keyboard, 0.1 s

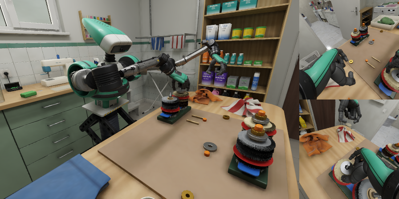R 180 253 844, 11 93 35, 96 -1 -27, 42, tips 16 8 125, 15 86 126, 7 44 70, -10 41 61, -21 39 56. L 369 183 860, -37 91 -20, -46 1 89, 24, tips 16 -20 107, 16 -74 108, 6 -43 74, -10 -40 66, -21 -39 60. Base. Camera 413, -1 35 94, 100 3 0

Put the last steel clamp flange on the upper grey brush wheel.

R> r10 s6 ring 0 0 1 little 0 0 1
